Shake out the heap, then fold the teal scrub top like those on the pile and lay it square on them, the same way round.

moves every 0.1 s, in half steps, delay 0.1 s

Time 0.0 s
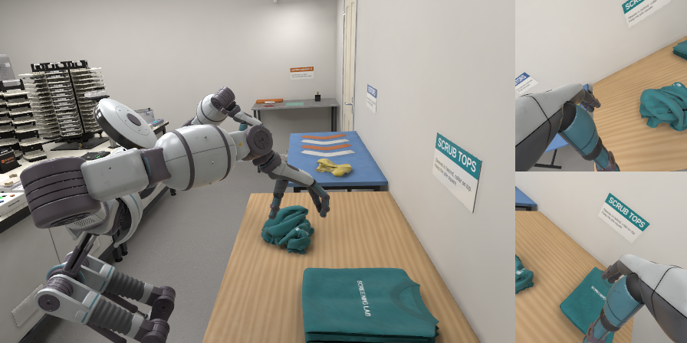C520 R520614469500600500600500509119t521486652i530630654m506630655e402560397 L487607621500600500400500491119t521514652i530370654m506370654e405603707

hold
R501506510t500503501i500497501m500496500
R502516526500498498500t500507501i500493501m500493500
R503530548500494498500t500510501i500490501m500490500
R504544568500492496500t500511501i500489500m500489500
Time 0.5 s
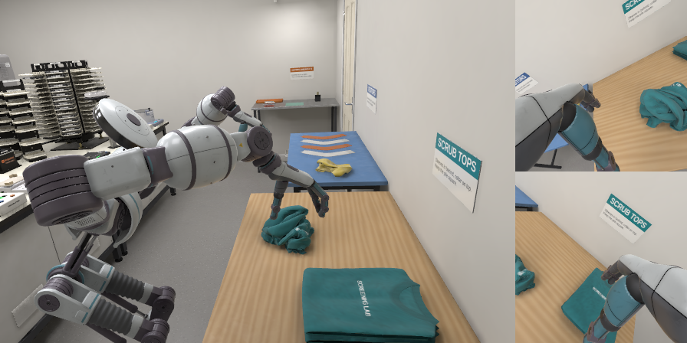C520 R521616472501600500600499510113t521491653i530624655m506625654e403559398 L487607621500600500400500491119t521514652i530370654m506370654e405603707

R507550581502492496500t500504500m500496500
R507552585502492496500t500510501i500495501m500497500
R507550583502492496500t500500499i500500499m500499500
R505552582502492496500t500503500i500498500m500495500
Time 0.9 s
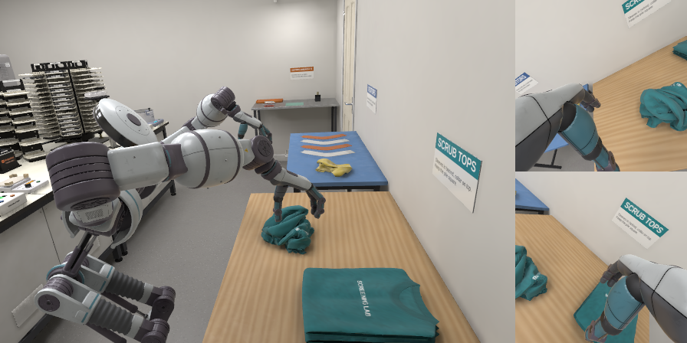C520 R522626488503600500599497515095t521501654i530615655m506618654e410555404 L488607621500600500400500491119t521514652i530370654m506370654e405603707

R505552582502492496500t500506500i500496500m500496500
R505552582502492496500t501524501i500485501m500491500
R507552583502492494500t500501500i500499500m500499500
R507552581500492494500t500494499i500503499e559504542
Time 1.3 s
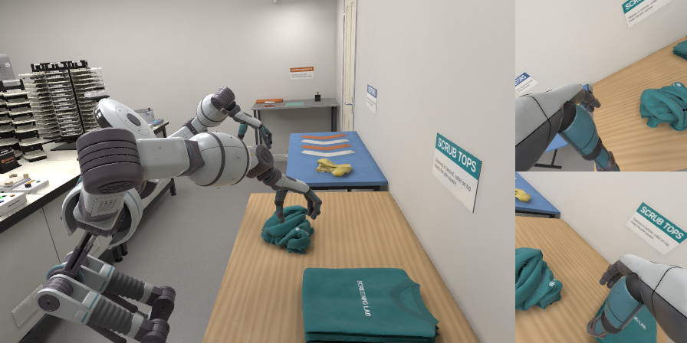C520 R523636505506600501598494521075t522514654i530606655m506611654e421551413 L488607621500600500400500491119t521514652i530370654m506370654e405603707

R505546572500492496500i500508499e559526524
R505536554502494498500m500501500e549532513
R502520532502496498500e528520506
R499508514e510506503
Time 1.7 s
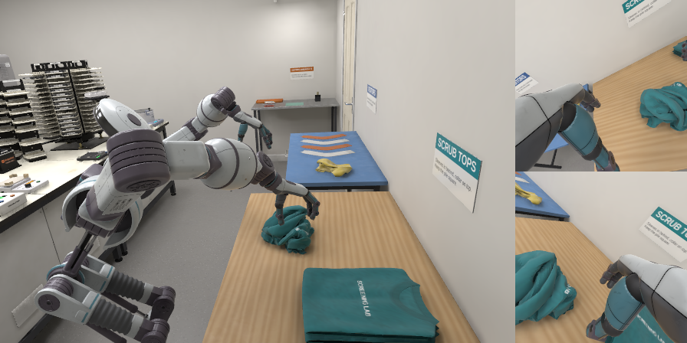C520 R524645518508600502596492525090t522503653i530613654m506613654e432554420 L488607621500600500400500491119t521514652i530370654m506370654e405603707

hold
hold
hold
hold
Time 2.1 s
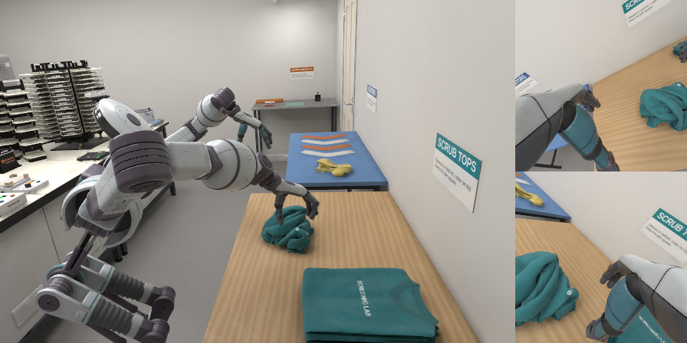C520 R524645519508600502596491526090t522503653i530613654m506613654e433555421 L487607621500600500400500491119t521514652i530370654m506370654e405603707

R502502500502500500500t500502500i500499500
R500512504504506502500t500505500i500495500m500496500
R498524506508512503500t500509500i500492500m500493500
R495542512514520505500t500511500i500490500m500490500
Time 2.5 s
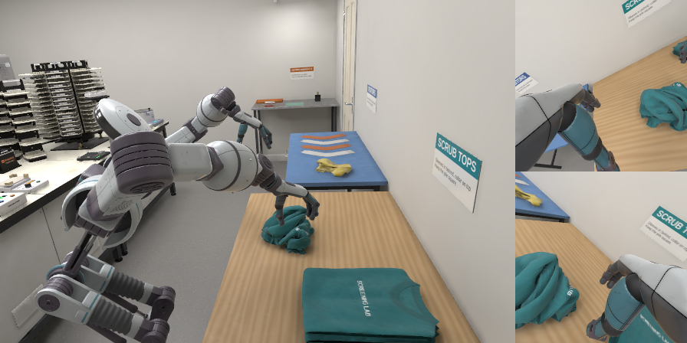C520 R524647520508600504597492523085t522506653i530610654m506611654e434555420 L487607621500600500400500491119t521514652i530370654m506370654e405603707

R495554514518524507500t500512500i500489500m500489500
R495560516519528509500t500511500i500489500m500488500
R495560518520528507500t500510500i500494500m500489500
R495560518520528507500i500495500m500498500
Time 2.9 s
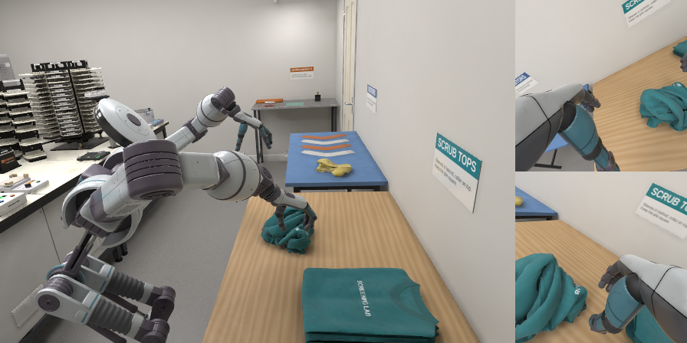C520 R523657523504599515600495505058t522519653i530597654m506598655e439560421 L488607621500600500400500491119t521514652i530370654m506370654e405603707

R493560518520528507500t500497500i500499500m500499500
R495558514514520505500t500498500i500496500m500498500
R495556514508510503500t500501500i500499500m500499500
R497552512t501516498i500491499m500495499
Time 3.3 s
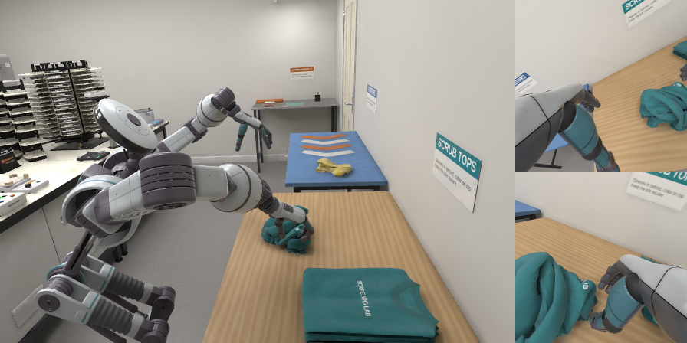C520 R522669527503597525599500489053t522520653i530594654m506594655e445567422 L488607621500600500400500491119t521514652i530370654m506370654e405603707

R497550512t500501500i500499500m500499500e528546504
R497550512t500501500i500499500e526560494
R497550510t499494501i500503501e524556496
R497542508
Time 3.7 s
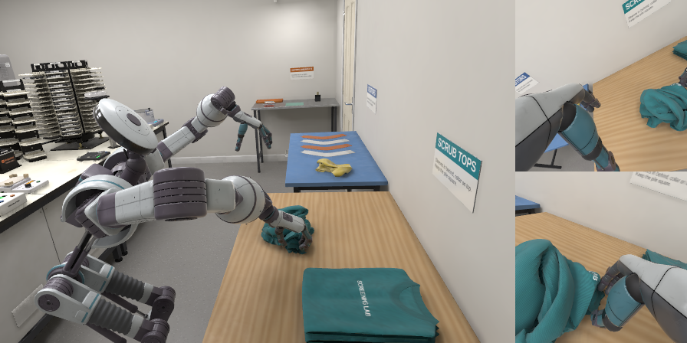C520 R521680529503597526599500488046t522525653i530591654m506592654e451576423 L487607621500600500400500491119t521514652i530370654m506370654e405603707

R498530506i500501500
R498516504
hold
hold
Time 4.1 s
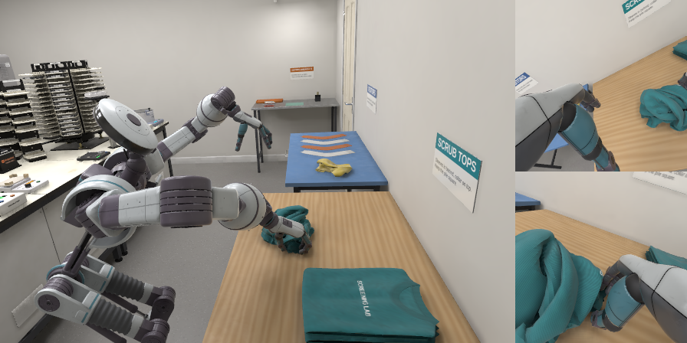C520 R521684530504597526599499488048t521524653i530592654m506593654e453581423 L487607621500600500400500491119t521514652i530370654m506370654e405603707

hold
Rt500504500i500497500m500497500
Rt500506500i500496500m500495500
Ri500496500
Rt500505500i500496500m500495500
Rt500504500i500496500m500495500
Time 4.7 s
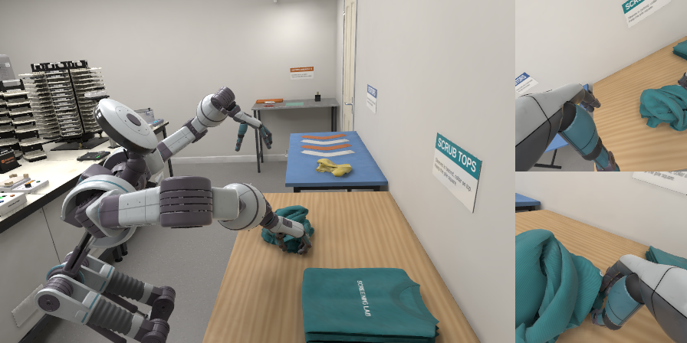C520 R521684530504596526599499488040t522528653i530589654m506589654e453581423 L487607621500600500400500491119t521514652i530370654m506370654e405603707

Rt500504500i500496500m500495500
Rt500504500i500496500m500495500
Rt500504500i500495500m500495500
Rt500504500m500495500
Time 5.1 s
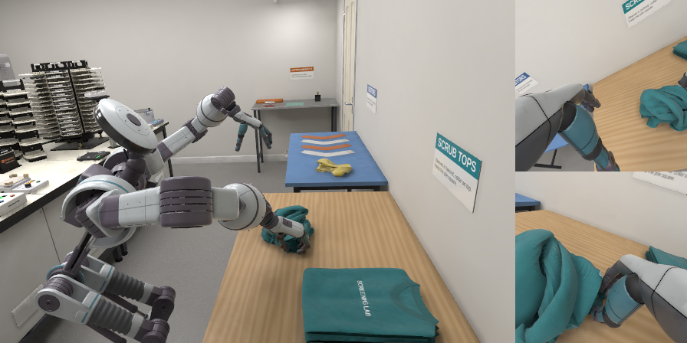C520 R521685530504596526599499488031t522533653i530586654m506583654e453581423 L487607621500600500400500491119t521514652i530370654m506370654e405603707

Rt500504500i500495500m500495500
Rt500505500i500495500m500495500
Rt500505500i500495500m500495500
Rt500505500i500495500m500495500
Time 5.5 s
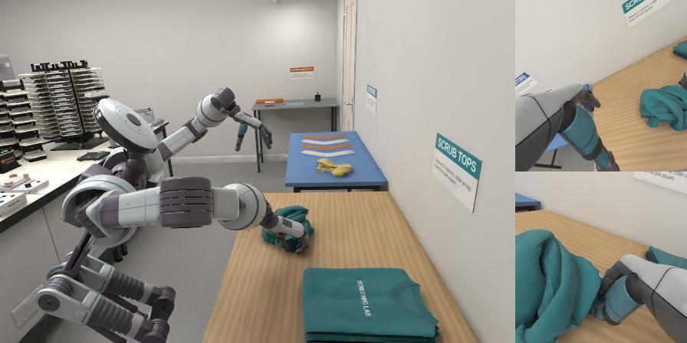C520 R521684530504596526599499488022t522537654i530581655m506577654e453581423 L487607621500600500400500491119t521514652i530370654m506370654e405603707

Rt500505500i500494500m500495500
Rt500505500i500494500m500495500
Rt500506500i500493500m500495500
Rt500506500i500493500m500495500
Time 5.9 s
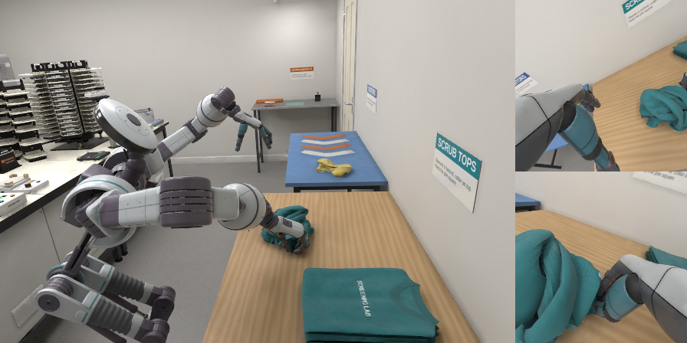C520 R521685530504596526599499488012t522542654i530576655m506571655e453581423 L487607621500600500400500491119t521514652i530370654m506370654e405603707

Rt500506499i500492499m500495500
Rt500506499i500491499m500495500
Rt500506499i500491499m500495500
Ri500494499m500495500
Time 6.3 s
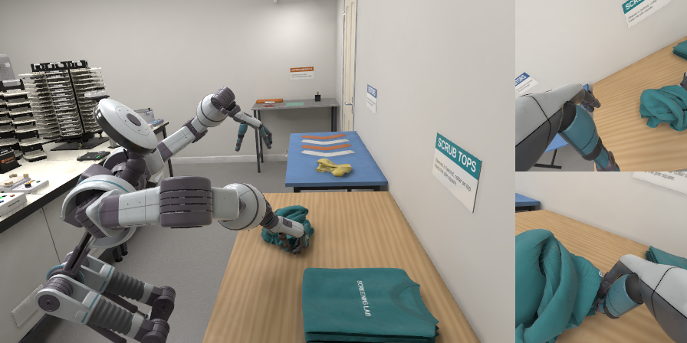C520 R521685530504596526599499488000t522547654i530570655m506565655e453581423 L487607621500600500400500491119t521514652i530370654m506370654e405603707

Rt500506500i500498499
Rt501508498i499491497m500498499
Rt502521492i498481493m500494496
Rt504533485i498472489m501490494
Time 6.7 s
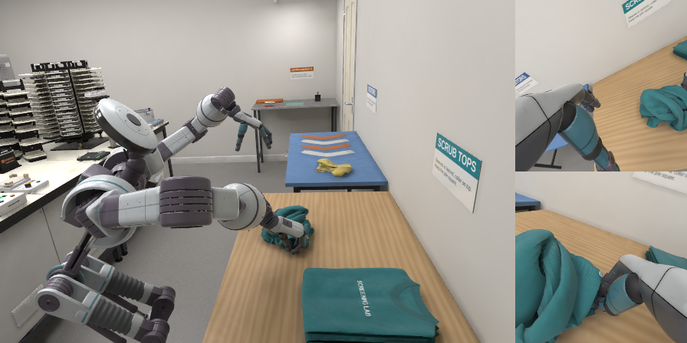C520 R521684530504596526599499488000t521549654i530569656m506561655e453581423 L487607621500600500400500491119t521514652i530370654m506370654e405603707

Rt505537482i498470487m501489494
hold
hold
hold
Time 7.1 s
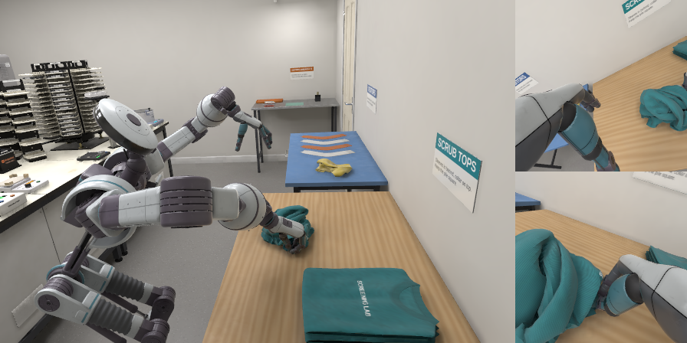C520 R521685530504596526599500488000t520551653i531565656m507559653e453581423 L487607621500600500400500491119t521514652i530370654m506370654e405603707

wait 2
R500490500498500500500
R500476498498500498500
R500458498496498496500
R500446498496496496500
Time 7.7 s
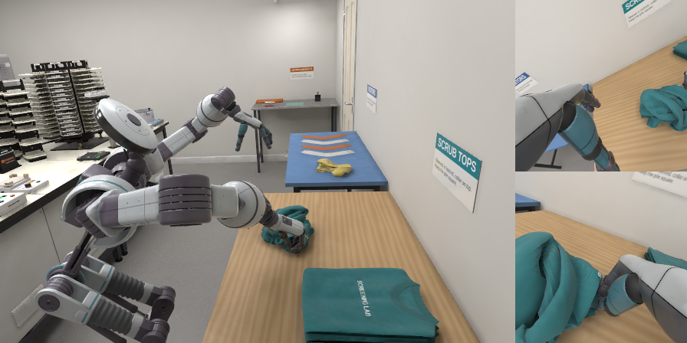C520 R521682530504597525599499488000t520551653i531564655m506558653e453580423 L488607621500600500400500491119t521514652i530370654m506370654e405603707

R500438498496496496500
R500438498496496494500
R498440498494498494500
R500442498494498496500
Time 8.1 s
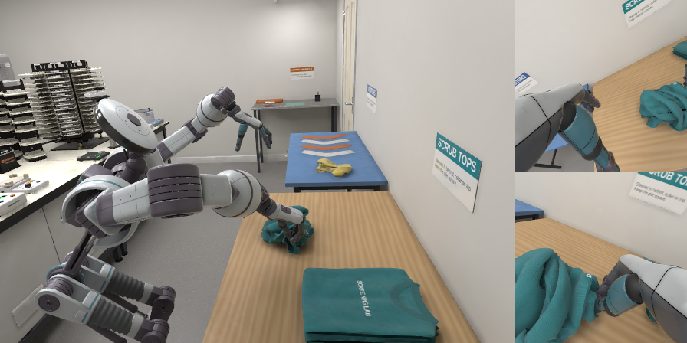C520 R521670529508597523599494491000t520551653i531564655m506558653e449573422 L487607621500600500400500491119t521514652i530370654m506370654e405603707

R500450498496498496500
R500464498
R500482498
R502492500500498500500
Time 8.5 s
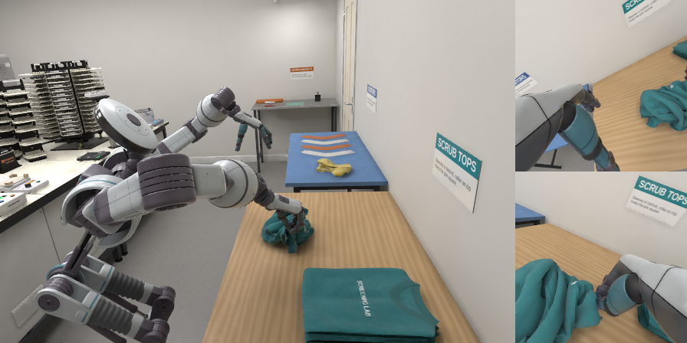C520 R521661529510597521599492492000t520551653i531564655m506558653e445568422 L487607621500600500400500491119t521514652i530370654m506370654e405603707

hold
hold
hold
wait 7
R498482506498500496500
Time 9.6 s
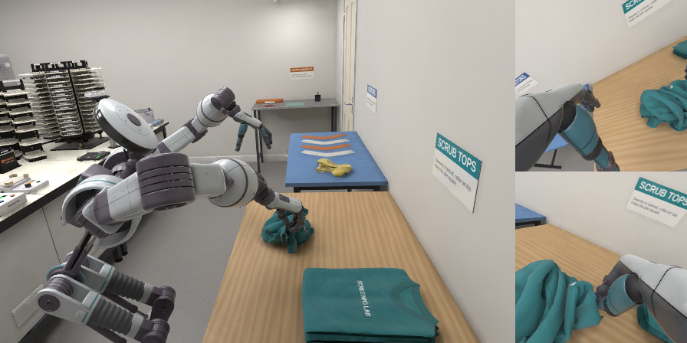C520 R521660529510597521599492493000t520551653i531564655m506558653e444567422 L488607621500600500400500491119t521514652i530370654m506370654e405603707

R495460512496498494500
R493432522495496490500
R490416527493494486500e483462511
R488406529493494484500
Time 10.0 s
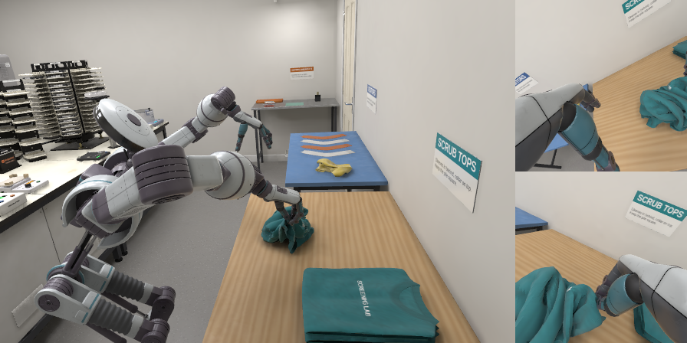C520 R520651532515597518599486495000t520551653i531564655m506558653e443563423 L488607621500600500400500491119t521514652i530370654m506370654e405603707

R488404529493494484500
R490406529493494486500e483468511
R490406531493494486500e492486503
R490408527493494486500e490482505
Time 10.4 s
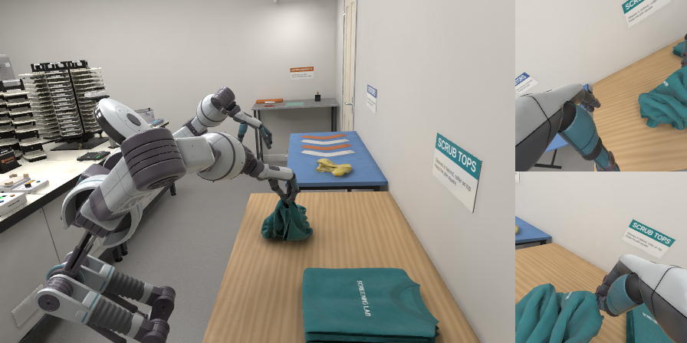C520 R518632538525596514597475500000t520551653i531564655m506558653e439555425 L487607621500600500400500491119t521514652i530370654m506370654e405603707

R490406527493494484500e481466513
R488404523495494482500
R489404517497494480500
R487402511499494480500
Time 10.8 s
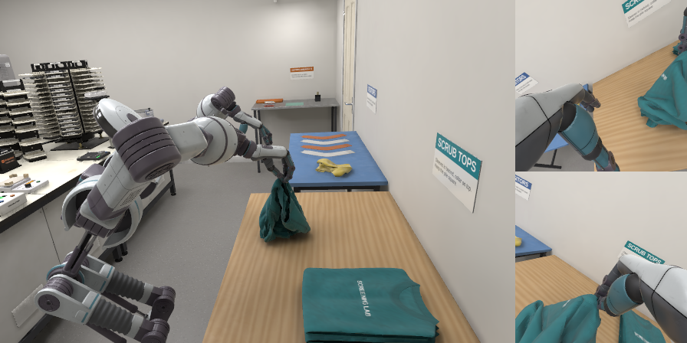C520 R517613542535593511593464506000t520551653i531564655m506558653e435550427 L488607621500600500400499491119t521514652i530370654m506370654e405603707

R487404509501494480500
R487404509501494480500
R489404509501494478500e472484492
R489402509499494478500e472486492
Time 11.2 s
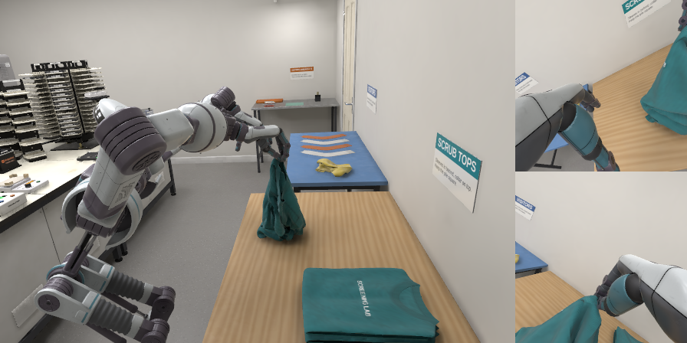C520 R514593545548587513587451509000t520551653i531563655m506559653e428544426 L488607621500600500400500491119t521514652i530370654m506370654e405603707

R490404507499494480500e472486492
R488404507501494480500e472486494
R488404507501494480500
R487404509501494478500
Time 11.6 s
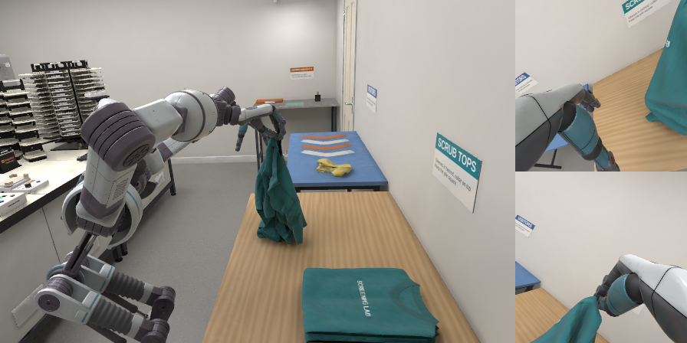C520 R513573546559579516578439513000t519551653i531563655m506559653e423541425 L488607621500600500400500491119t521514652i530370654m506370654e405603707

R487404509501494478500
R487406509501496478500
R489408509499496480500
R492424507499496482500e488494499
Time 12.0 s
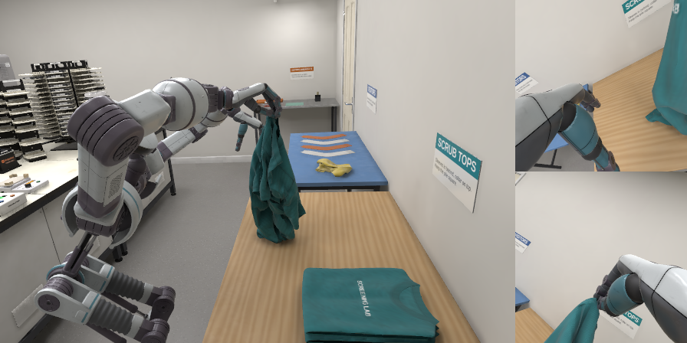C520 R510553548569570518568428515000t519551653i531563655m506559653e417538424 L488607621500600500400500491119t521514652i530370654m506370654e405603707

R494444506501496488500
R498472502
R500486500500498496500
hold
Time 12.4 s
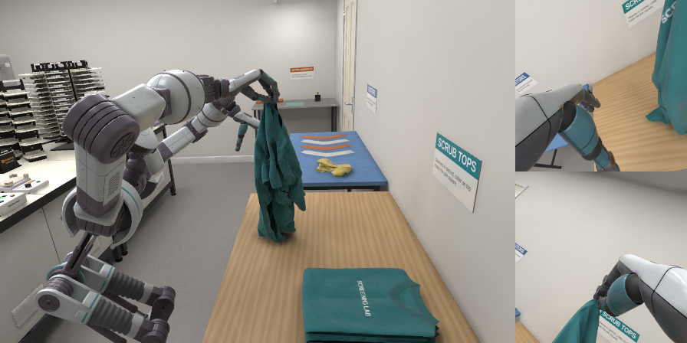C520 R510543549574565519563424516000t519551653i531563655m506559653e415536425 L488607621500600500400500491119t521514652i530370654m506370654e405603707

hold
R500500500502500500500
hold
hold
